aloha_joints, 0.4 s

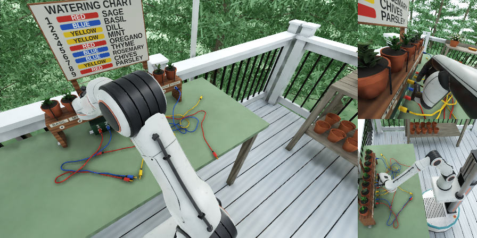R joints -14 29 97 -86 73 129, 742 -37 129, 45 -19 -87, 0 -98 21, 0, tips 24 51 154, 26 81 155, 9 61 99, -14 58 88, -31 57 79. Torso joints 471. Base. Head -33 44. Camera 11 112 721, 61 -39 -69, -54 -84 0
[-0.248, 0.511, 1.689, -1.500, 1.267, 2.246, 0.00, 0.024, 0.051, 0.154, 0.026, 0.081, 0.155, 0.009, 0.061, 0.099, -0.014, 0.058, 0.088, -0.031, 0.057, 0.079, 0.471, 0.000, 0.000, 0.000, -0.571, 0.766]

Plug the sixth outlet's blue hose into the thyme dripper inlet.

[-0.158, 0.304, 1.789, -1.251, 1.010, 1.917, 0.08, 0.024, 0.044, 0.155, 0.024, 0.089, 0.156, 0.009, 0.061, 0.102, -0.014, 0.058, 0.091, -0.030, 0.056, 0.082, 0.471, 0.000, 0.000, 0.000, -0.571, 0.767]
